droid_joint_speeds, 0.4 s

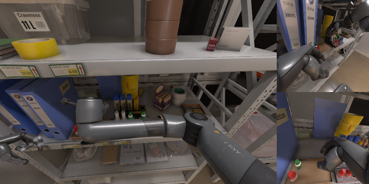R joints 73 9 -71 101 27 -91 123, 493 241 1142, 14 45 -88, 97 -26 2, 30, tips 17 23 124, 26 70 124, 6 70 125, -13 40 67. L joints -35 49 49 116 118 -91 -7, 305 427 1105, -22 -67 -71, -95 31 0, 35, tips 17 -21 124, 26 -72 125, 6 -73 125, -13 -40 66. Torso joints 764. Base. Camera 138 5 1535, 81 4 -58, 5 -100 0

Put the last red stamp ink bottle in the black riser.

[0.05, -0.35, -0.15, -0.41, -0.05, 0.35, 0.05, 0.68, 0.000, 0.000, 0.000, 0.000, 0.000, 0.000, 0.000, 0.000, 0.000, 0.000, 0.000, 0.000, 0.00, 0.00, 0.00, 0.01, 0.00, 0.00, 0.00, 0.64, 0.000, 0.000, 0.000, 0.000, 0.000, 0.000, 0.000, 0.000, 0.000, 0.000, 0.000, 0.000, 0.000, 0.000, 0.000, 0.000]
